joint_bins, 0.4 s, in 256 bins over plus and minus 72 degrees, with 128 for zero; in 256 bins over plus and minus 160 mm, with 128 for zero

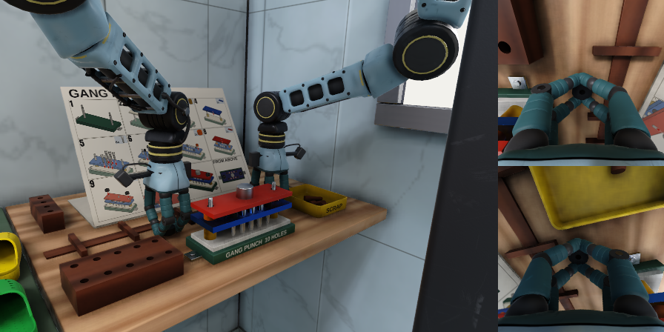R joints 18 24 -36 67 31 -71 -151, 442 -251 17, 0 0 -100, -99 15 0, 0, tips 21 -5 128, 19 2 128, -19 0 126, -19 -6 130. L joints 46 -4 -91 40 -124 59 59, 436 0 16, 0 0 -100, 100 9 0, 0, tips 20 2 128, 19 -4 128, -19 -5 128, -19 8 129. Torso joints 908. Base. Camera -121 232 295, 77 -58 -25, -59 -80 3

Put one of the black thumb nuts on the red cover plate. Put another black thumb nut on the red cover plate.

124 135 134 153 130 110 132 0 128 122 132 128 138 135 128 138 135 128 118 136 135 144 131 164 126 146 158 0 128 129 129 128 125 130 128 125 129 128 131 131 128 128 128 128
